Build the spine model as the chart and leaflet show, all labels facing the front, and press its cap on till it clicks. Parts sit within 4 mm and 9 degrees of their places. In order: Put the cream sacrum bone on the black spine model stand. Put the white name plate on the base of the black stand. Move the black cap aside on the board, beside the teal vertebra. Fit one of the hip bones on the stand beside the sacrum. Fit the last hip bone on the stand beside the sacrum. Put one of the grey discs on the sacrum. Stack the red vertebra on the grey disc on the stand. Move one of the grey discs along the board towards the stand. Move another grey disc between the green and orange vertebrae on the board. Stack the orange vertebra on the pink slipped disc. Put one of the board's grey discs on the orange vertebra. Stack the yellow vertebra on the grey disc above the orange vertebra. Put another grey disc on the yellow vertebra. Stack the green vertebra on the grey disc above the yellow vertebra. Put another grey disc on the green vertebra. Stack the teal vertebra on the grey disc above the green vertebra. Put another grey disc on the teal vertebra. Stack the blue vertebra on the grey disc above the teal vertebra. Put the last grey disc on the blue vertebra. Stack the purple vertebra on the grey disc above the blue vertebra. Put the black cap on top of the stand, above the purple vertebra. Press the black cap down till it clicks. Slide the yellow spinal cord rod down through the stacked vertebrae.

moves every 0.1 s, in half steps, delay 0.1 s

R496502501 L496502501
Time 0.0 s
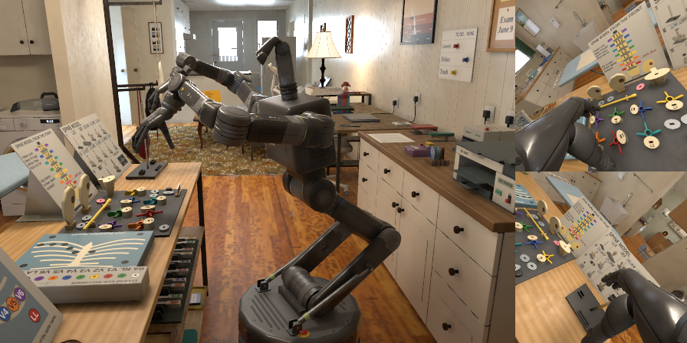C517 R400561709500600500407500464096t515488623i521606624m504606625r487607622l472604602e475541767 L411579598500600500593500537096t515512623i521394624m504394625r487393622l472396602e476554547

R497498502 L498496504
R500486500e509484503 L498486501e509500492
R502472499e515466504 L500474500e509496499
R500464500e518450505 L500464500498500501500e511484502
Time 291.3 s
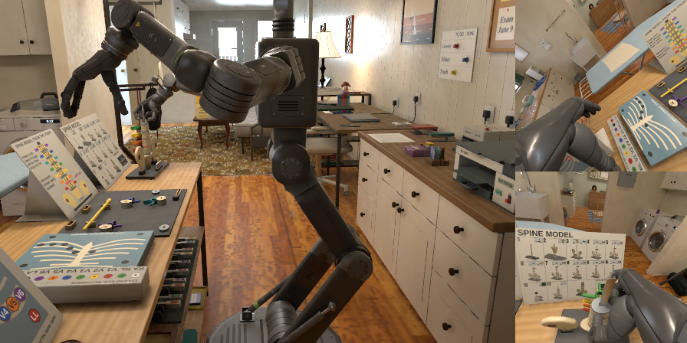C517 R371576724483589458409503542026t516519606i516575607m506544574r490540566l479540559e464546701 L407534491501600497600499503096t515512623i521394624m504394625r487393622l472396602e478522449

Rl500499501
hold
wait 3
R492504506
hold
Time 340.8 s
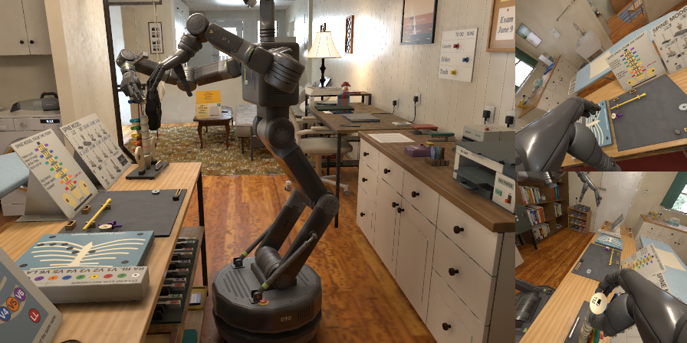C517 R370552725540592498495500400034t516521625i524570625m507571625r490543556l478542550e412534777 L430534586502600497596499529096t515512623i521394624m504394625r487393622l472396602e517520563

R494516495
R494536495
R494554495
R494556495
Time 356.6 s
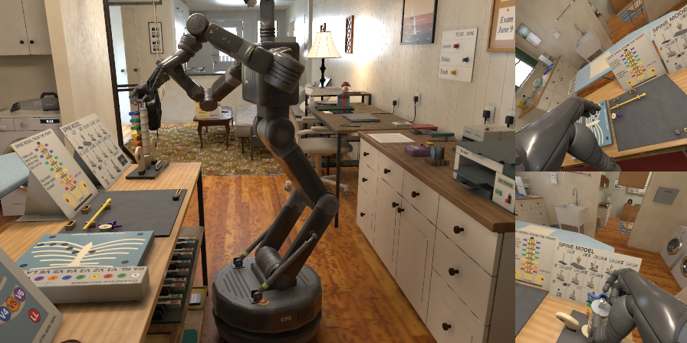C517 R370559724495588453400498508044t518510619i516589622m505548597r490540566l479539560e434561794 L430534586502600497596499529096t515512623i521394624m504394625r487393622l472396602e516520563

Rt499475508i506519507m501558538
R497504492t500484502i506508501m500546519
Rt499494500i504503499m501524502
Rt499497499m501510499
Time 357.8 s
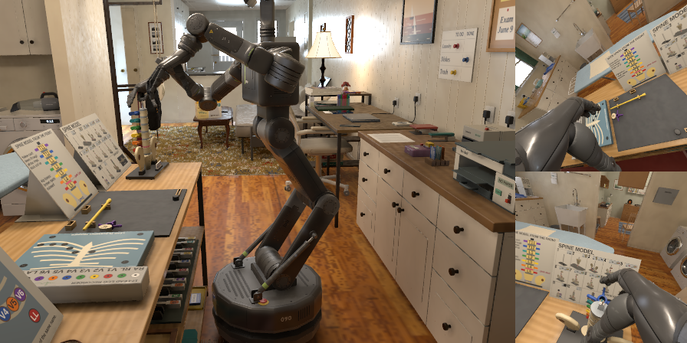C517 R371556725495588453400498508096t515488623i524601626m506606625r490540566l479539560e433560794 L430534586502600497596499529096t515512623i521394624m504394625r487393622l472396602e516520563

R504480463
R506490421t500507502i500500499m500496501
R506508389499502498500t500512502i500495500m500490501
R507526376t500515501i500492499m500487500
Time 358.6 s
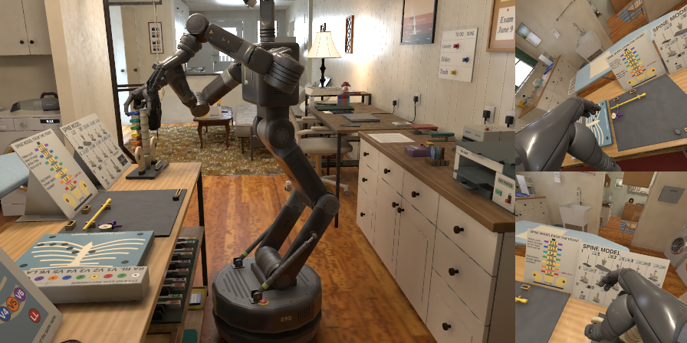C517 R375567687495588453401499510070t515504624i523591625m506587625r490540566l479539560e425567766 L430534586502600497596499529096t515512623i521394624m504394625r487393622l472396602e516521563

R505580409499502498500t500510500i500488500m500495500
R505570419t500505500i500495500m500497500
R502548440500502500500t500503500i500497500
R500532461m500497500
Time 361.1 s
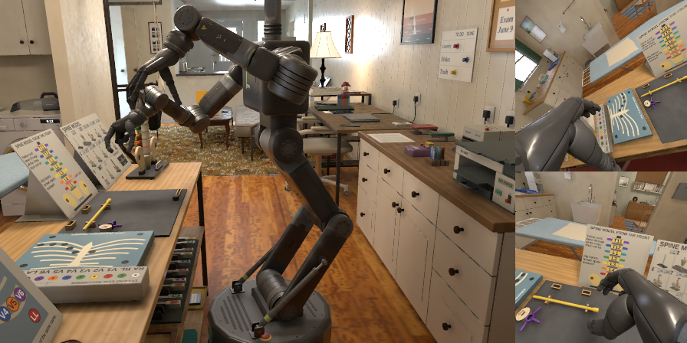C517 R381581598494588453401499511052t515514624i523580625m506580625r490540566l478539560e430572688 L435533517501600497596500529096t515512623i521394624m504394625r487393622l472396602e514521498

B514547500
B512539498
B510531499
B507523500
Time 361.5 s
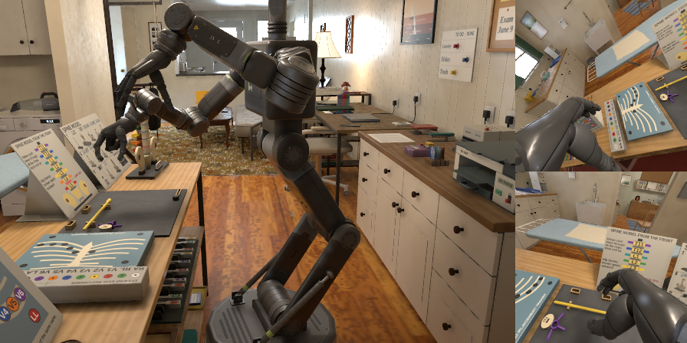C517 R377584583495588453401500512052t515514624i523580625m506580625r490540566l478539560e430572670 L430535502503600497596498528096t515512623i521394624m504394625r487393622l472396602e510522480

B504515500
hold
hold
hold
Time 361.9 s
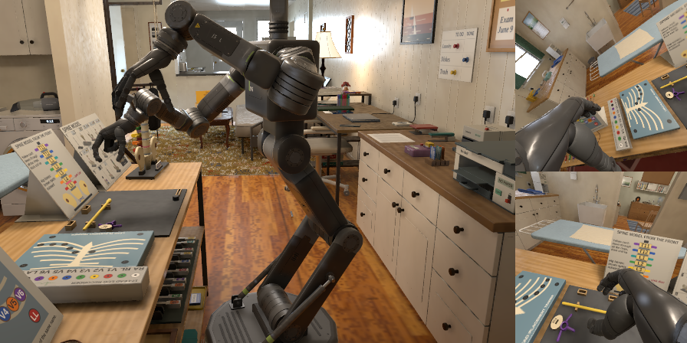C517 R378583580494588453401500512052t515514624i523580625m506580625r490540566l478539560e430572666 L432534498502600497596499529096t515512623i521394624m504394625r487393622l472396602e511522476

hold
hold
hold
hold
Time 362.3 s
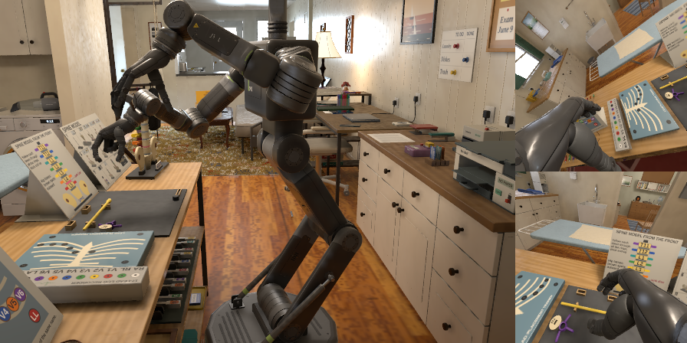C517 R378583579494588453401500512052t515514624i523580625m506580625r490540566l478539560e430572666 L431534498502600497596499529096t515512623i521394624m504394625r487393622l472396602e512522476

hold
hold
hold
hold
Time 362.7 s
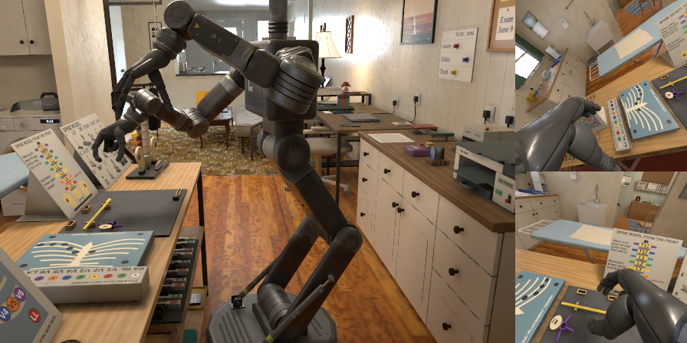C517 R378583580494588453401500512052t515514624i523580625m506580625r490540566l478539560e430572666 L431534498502600497596499529096t515512623i521394624m504394625r487393622l472396602e511522476

R497510495 L496504501
R499520488
R499546471500502500500
R501570453
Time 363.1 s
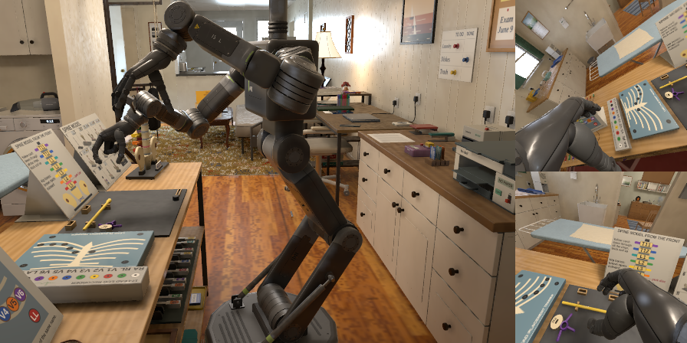C517 R378589576494588453401500513052t515514624i523580625m506580625r490540566l478539560e431573664 L432535498502600497596499529096t515512623i521394624m504394625r487393622l472396602e512522476

R506596435500502500500
R506608425500502500500e536528458
R506606428500504500500e535524456
R503592437e533520460
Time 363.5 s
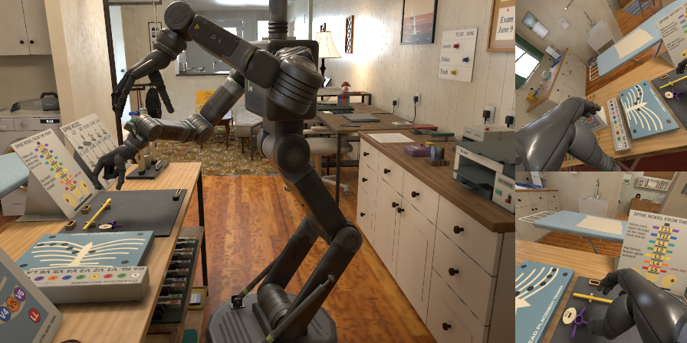C517 R380610561493588454401500515052t515514624i523580625m506580625r490540566l478539560e436577652 L432535498502600497596499529096t515512623i521394624m504394625r487393622l472396602e512522476

R503572452
R500548468
R497528482
R496516491
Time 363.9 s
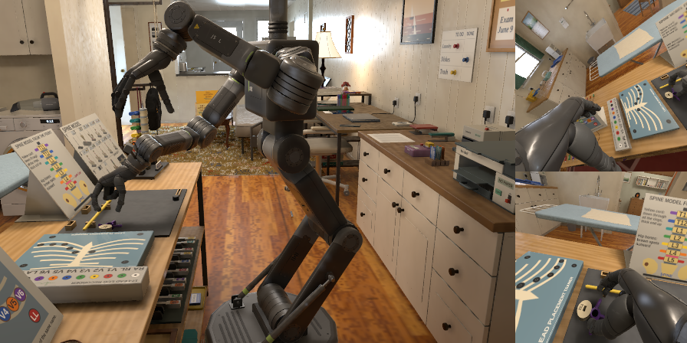C517 R381618555493588453401500515052t515514624i523580625m506580625r490540566l478539560e439578645 L432535498502600497596499529096t515512623i521394624m504394625r487393622l472396602e511522476

hold
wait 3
R494506499
R493508500
hold
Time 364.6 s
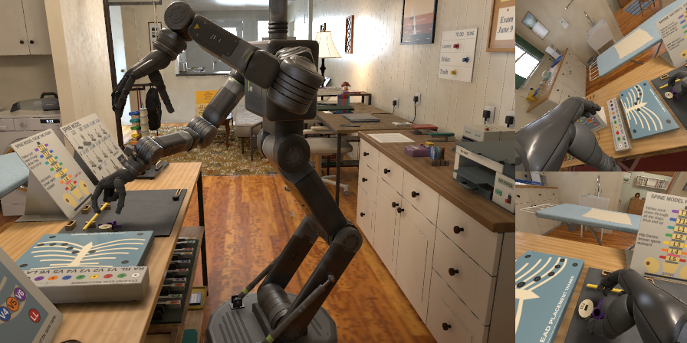C517 R381618555493588454401500515052t515514624i523580625m506580625r490540566l478539560e439578644 L432535498502600497596499529096t515512623i521394624m504394625r487393622l472396602e512522476

hold
hold
R494510495
R494516487
R492530474500496500500e506502498
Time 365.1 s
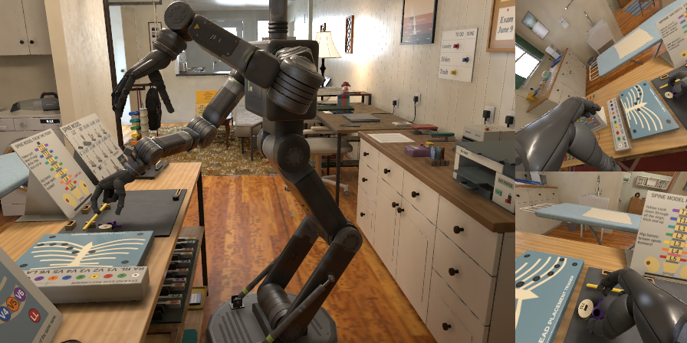C517 R381620554493588453401500515052t515514624i523580625m506580625r490540566l478539560e439577643 L432535498502600497596499529096t515512623i521394624m504394625r487393622l472396602e512522476

R489544464500494500500e494492492
R489550466e491490494
R492546481t500503500i500497500m500497500e495498503
R493534490t500505500i500495500m500495500e497504514
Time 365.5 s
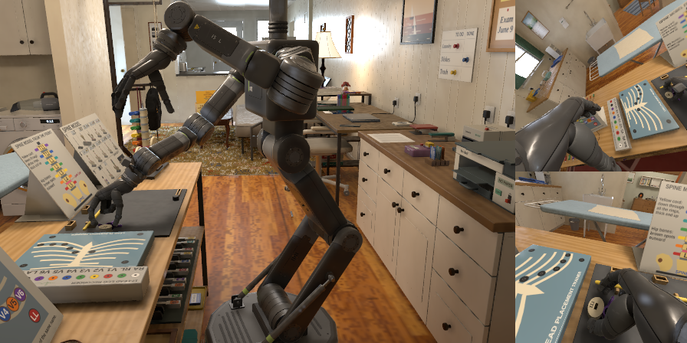C517 R380628549494588453401500512049t515515625i523578625m506579625r490540566l478539560e437573637 L432535498502600497596499529096t515512623i521394624m504394625r487393622l472396602e512522476

R494522495t500505500m500495500e498508521
Rt500505500i500495500m500495500e500512524
R493508497t500504500i500495500m500495500
Rt500504500i500495500m500495500
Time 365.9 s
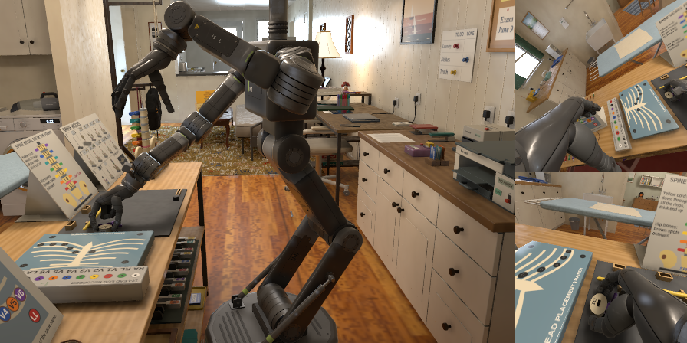C517 R380630549494588453401500513038t515520625i523573625m506573625r490540566l478539560e436572637 L432535498502600497596499529096t515512623i521394624m504394625r487393622l472396602e511522476

Rt500504500i500495500m500495500
Rt500501500i501500500m500499500
Rt500507499i500498500m500498499r500500499l501500499
Rt501513497i499495499m500495498r500500497l501500497
Rt501517496i499492498m500493497
R493502497t502522494i499489497m499489496r500500497
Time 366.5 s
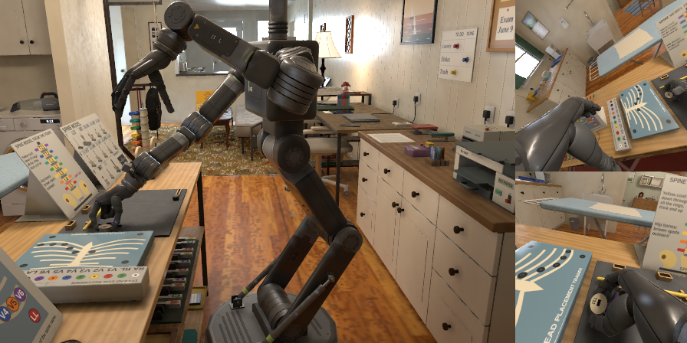C517 R380630549494588453401500513034t515522624i524571626m506571625r490540564l479539558e436572637 L432535498502600497596499529096t515512623i521394624m504394625r487393622l472396602e511522476

R493496497t502524493i499488497m499488496r500500497l501500497
R493478505500498500500t501517496i499492498m500491497e488506545
R492458520500494500500t501516496r500500497
R490442546502484499500t501517496r500501497l500500498
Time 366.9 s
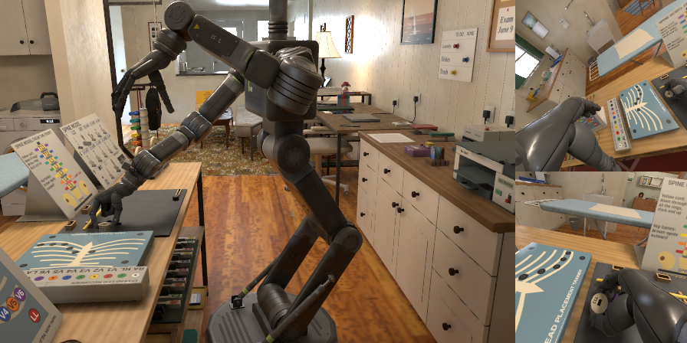C517 R380624551494588453401499511033t516523624i524569625m506571625r490540561l479539555e433571642 L432535498502600497596499529096t515512623i521394624m504394625r487393622l472396602e511522476

R486432578502470499500l500500498
R482426597502460499500t501520495i498491498m500490497r500501497l500501498e456472657
R481424606503454498500t501523493i498490497m499488496e458452661
R484426603503452498500t501524493i498489497r500501498l500501499e467438652
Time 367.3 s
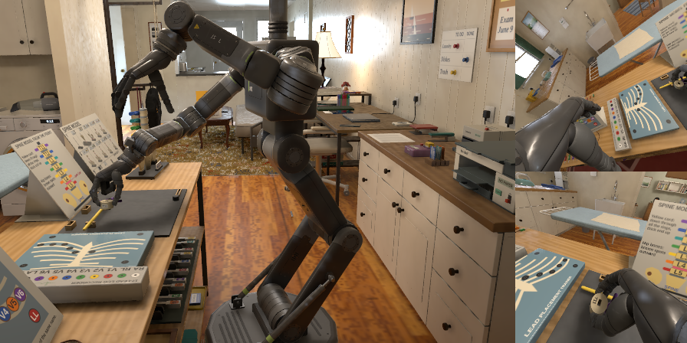C517 R378610567504589454400499490033t516523624i524569625m506571625r490541558l479540552e424565668 L432535499502600497596499529096t515512623i521394624m504394625r487393622l472396602e512522476

R483426605502448499500l500501499e477426645 L495500496
R481426606502446499500r500501499
R479424607502446499500
R480426609504446499500
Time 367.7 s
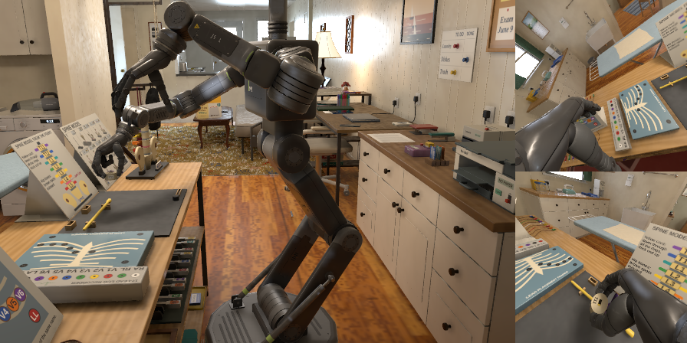C517 R376593590519590460411499455032t515523624i523569625m505571625r490542556l478541551e419549692 L432535498502600497596499529096t515512623i521394624m504394625r487393622l472396602e512522476

R479426607503446501500r499501499l500501500
R478424605502446499500
R476420606500446500500
R478422605501448502500
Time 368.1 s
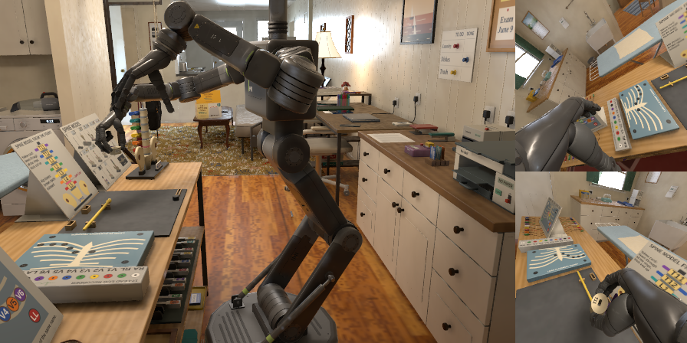C517 R374577613532591472434500425032t515523624i523569625m505571625r490543556l478542551e420539702 L432535498502600497596499529096t515512623i521394624m504394625r487393622l472396602e512522476

R478424605501448502500
R478424605501450502500
R475422608501452502500
R475428600501458502500e507444531
